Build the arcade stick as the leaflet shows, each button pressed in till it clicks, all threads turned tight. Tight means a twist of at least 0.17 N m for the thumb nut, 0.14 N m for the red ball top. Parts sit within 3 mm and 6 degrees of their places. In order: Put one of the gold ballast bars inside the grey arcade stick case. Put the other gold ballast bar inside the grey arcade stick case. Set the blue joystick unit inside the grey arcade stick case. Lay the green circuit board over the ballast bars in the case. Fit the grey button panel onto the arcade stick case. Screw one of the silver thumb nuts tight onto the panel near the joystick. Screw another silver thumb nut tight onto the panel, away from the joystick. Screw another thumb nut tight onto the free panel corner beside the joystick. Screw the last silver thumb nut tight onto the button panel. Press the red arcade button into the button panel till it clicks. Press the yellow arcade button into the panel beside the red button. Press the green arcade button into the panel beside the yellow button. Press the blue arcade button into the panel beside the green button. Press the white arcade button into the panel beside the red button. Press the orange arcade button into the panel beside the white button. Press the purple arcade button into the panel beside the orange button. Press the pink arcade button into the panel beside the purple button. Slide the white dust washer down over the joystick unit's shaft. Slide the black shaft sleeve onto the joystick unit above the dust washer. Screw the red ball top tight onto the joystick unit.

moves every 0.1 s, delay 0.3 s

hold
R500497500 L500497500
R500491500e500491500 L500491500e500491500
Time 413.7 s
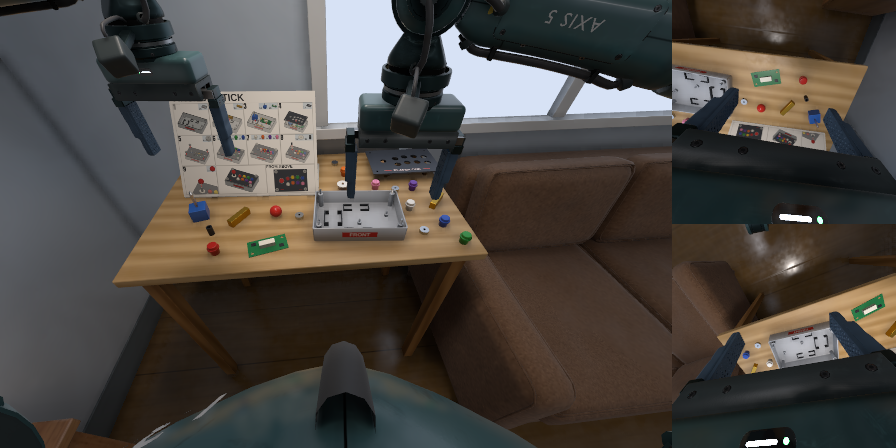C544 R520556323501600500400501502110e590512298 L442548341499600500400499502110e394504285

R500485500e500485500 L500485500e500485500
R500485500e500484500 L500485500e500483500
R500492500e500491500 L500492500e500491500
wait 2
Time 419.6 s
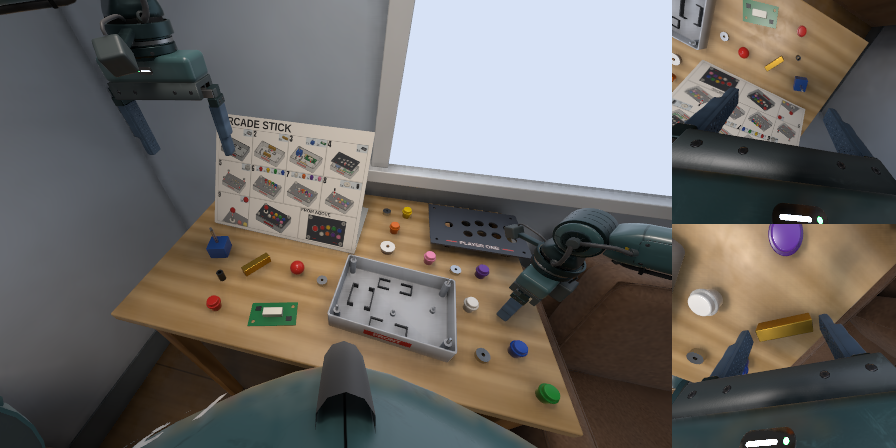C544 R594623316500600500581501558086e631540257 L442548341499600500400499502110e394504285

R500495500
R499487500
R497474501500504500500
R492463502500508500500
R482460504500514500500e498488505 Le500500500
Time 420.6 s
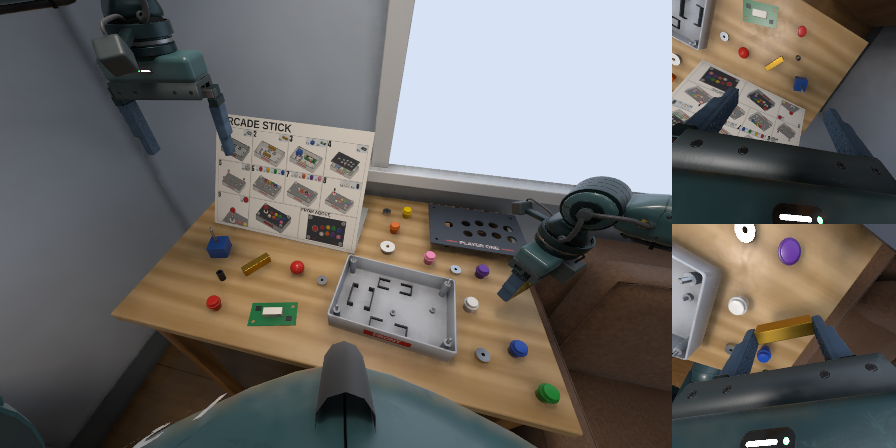C544 R587608318500600500591500541069e631536258 L442548341499600500400499502110e394504285

R437503507500527500500e467496547
R437508512500521501500e460500548
R444515515500513501500e458507543
R452521516501508500500e461510535
R466529514501505500500e468516526
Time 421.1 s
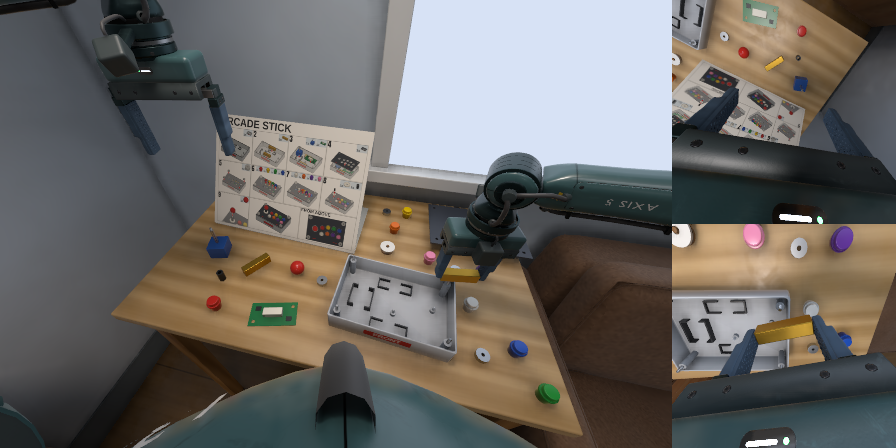C544 R556603321501600500599499488069e618533281 L442548341499600500400499502110e394504285

R478533510500505501500e478516516
R491529505500504501500
R497521502500503500500
R500509501
hold
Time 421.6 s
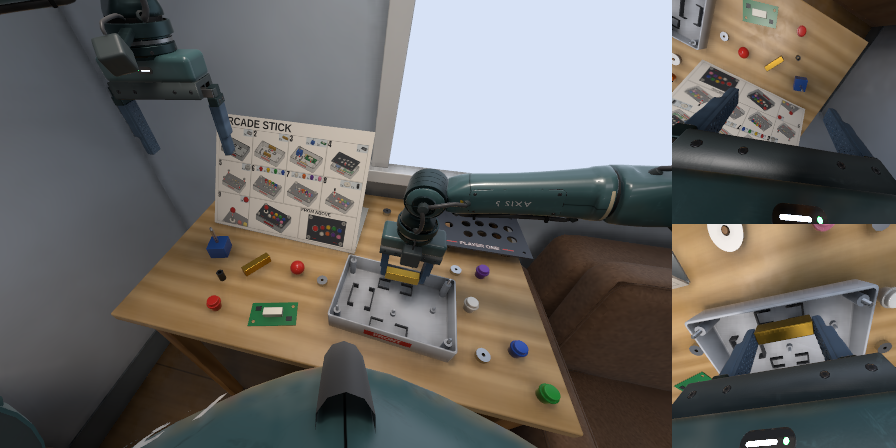C544 R534615327500600499596500473069e600538297 L442548341499600500400499502110e394504285

R501499500
hold
hold
hold
R500500500498500502500
R499500500495500504500
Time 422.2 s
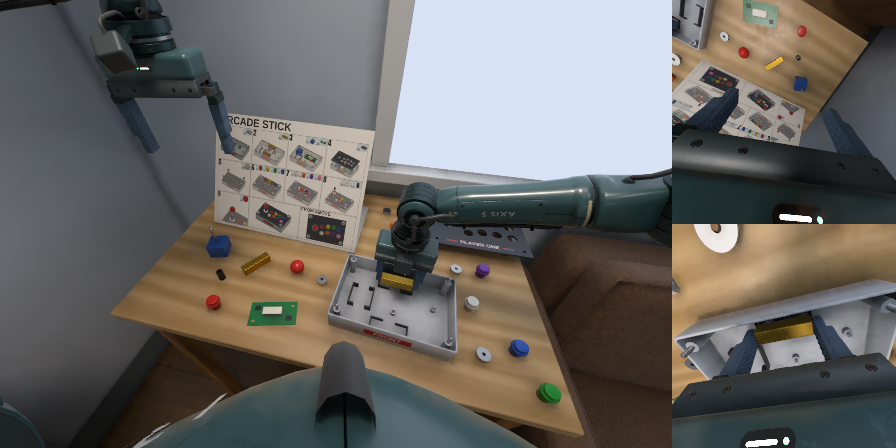C544 R533620328500600499595500470069e598540298 L442547341499600500400499502110e394503285

R499501500494500505500
R499502500
R500502500
R501501501
hold
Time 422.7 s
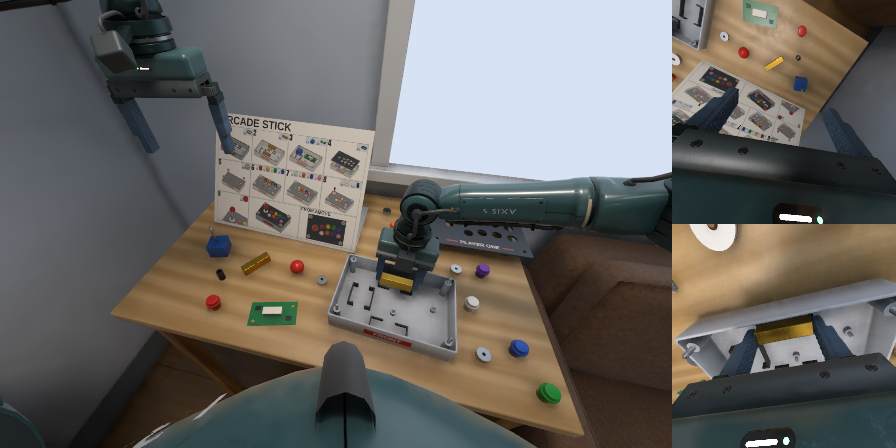C544 R533621328496600494595502470069e599542298 L442547341499600500400499502110e394503285

R502501501501500499500
R501501500503500498500
R500502500504500497500
R499503500504500497500
R499504500503500497500
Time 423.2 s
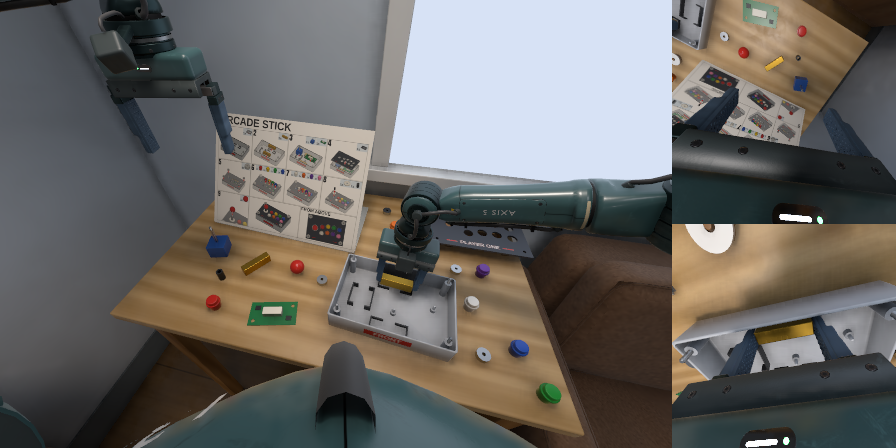C544 R533622328496600494595502470069e599542297 L442547341499600500400499502110e394503285

R499503499
hold
R500501499500500500500
hold
hold
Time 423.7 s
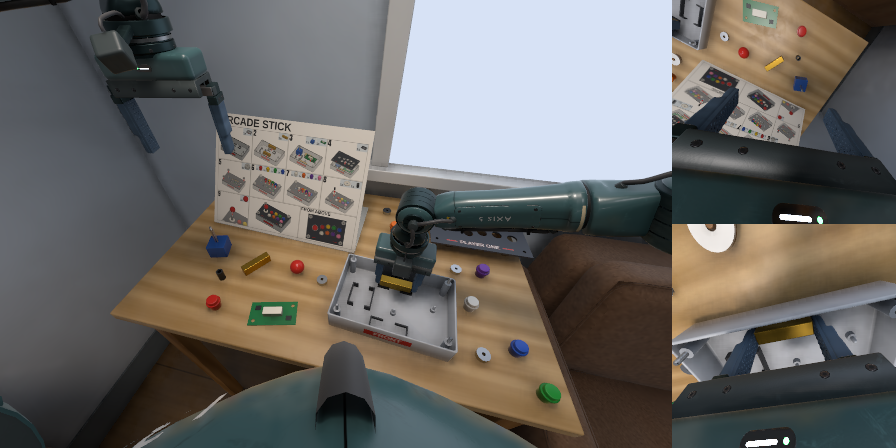C544 R533623328500600500595500470069e598542298 L442547341499600500400499502110e394504285

R500501500500500500510
R500500500500500500508
hold
R500499500
hold
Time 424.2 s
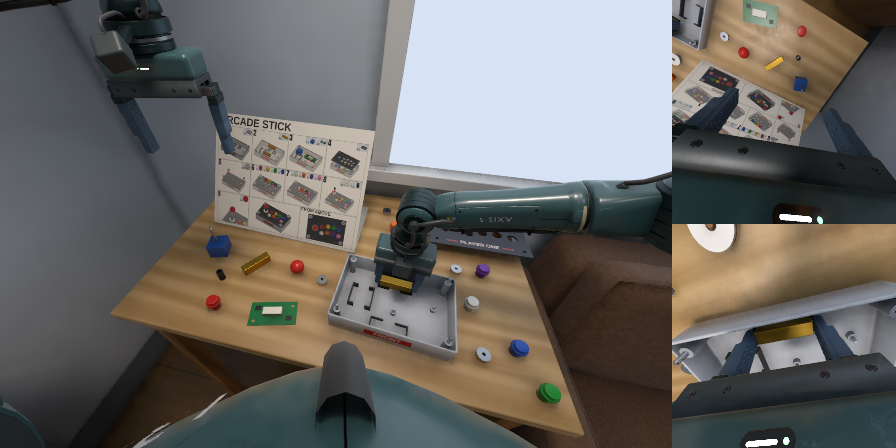C544 R533623328500600500595500470076e598542298 L442547341499600500400499502110e394503285

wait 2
R500489500 L501510500500495500500
R501478500 L503521501500489500500
R503472501 L505539502500484500500
R507472502 L507552503500482500476e499512508
R514474507500499500500 L508561503500481500500e500515510
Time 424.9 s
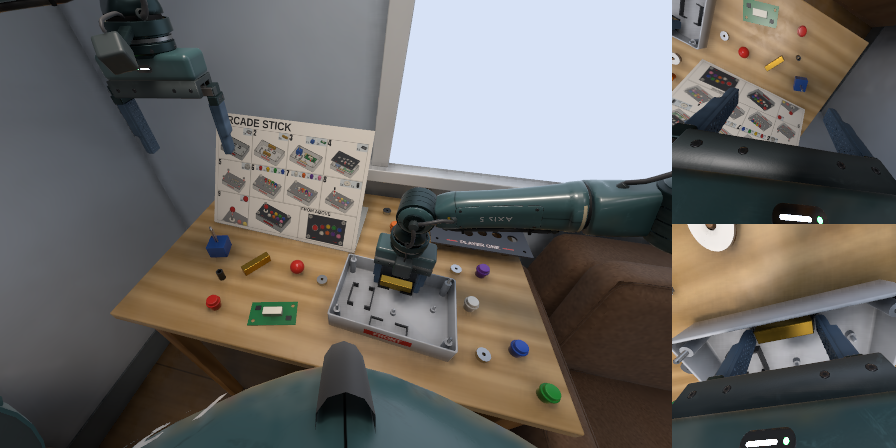C544 R533622328500600500595500470077e598541298 L443548341499600500400499500110e394504285

R522477513 L508563503500481500500e502518512
R529484521499501500500 L507565503500481500500e504523514
R533490528500505500500 L507565504500481499500e506522514
R531498526500505500500 L507564504500482499500e509521515
R527502521500504499500 L507562503501483500500
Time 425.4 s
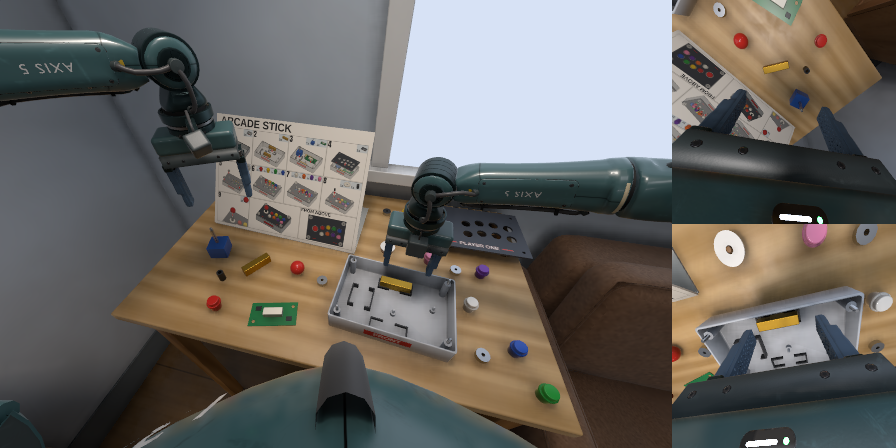C544 R539609331500600500596500471077e603535295 L446575342499600499405499469087e394512290

R519503514 L506554503501486500500
R512503509500502500500 L505546502500488500500
R506502504 L504534501500490500500
L502522501500493500500
L501510501
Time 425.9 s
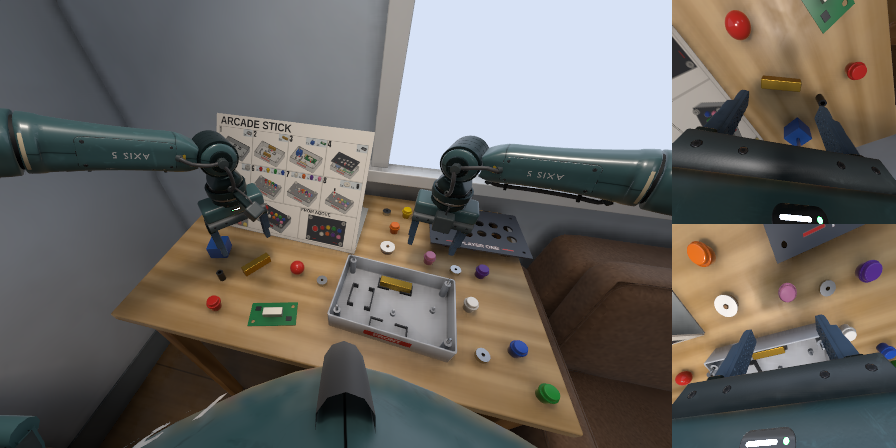C544 R553607342500600500594500465077e607535292 L449608344499600500419499442086e399523297

L500503500501499500500
hold
hold
hold
hold
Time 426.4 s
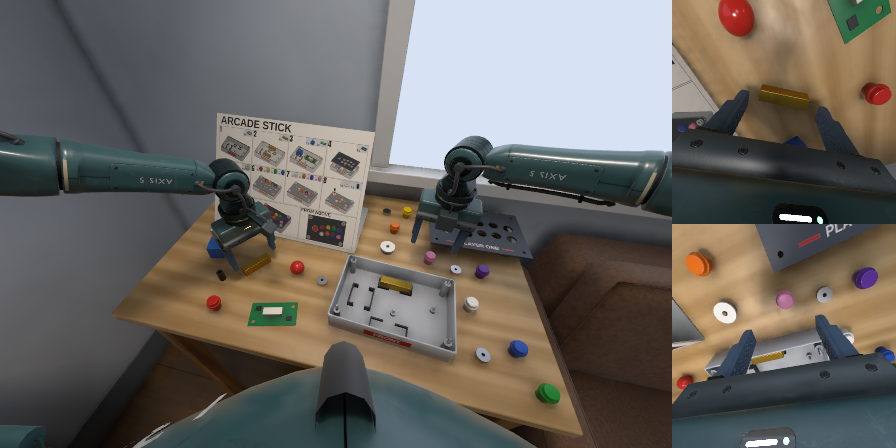C544 R554607344500600500593500464077e607535292 L450618344499600499425499434086e401529300

L499508500499500499500
L498515501
L499518501
L500515500500500500472
L500509500
L500505500
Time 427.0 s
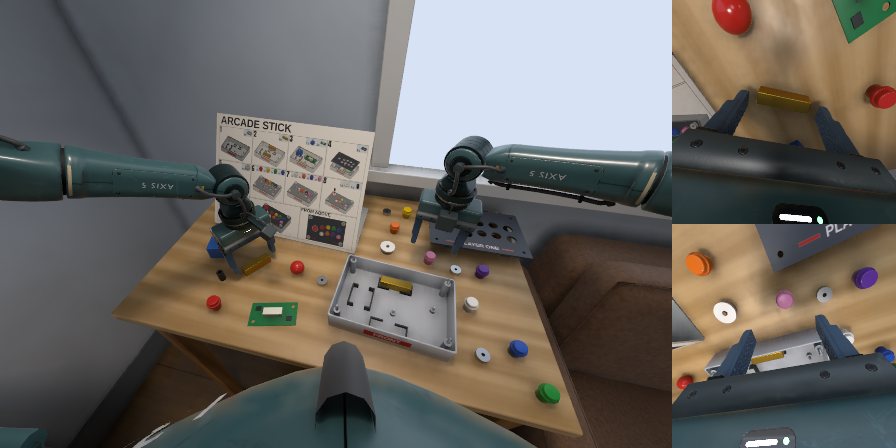C544 R554607344500600500593500464077e607535292 L450622344500600499425499433086e401530300

hold
hold
hold
hold
L500495500
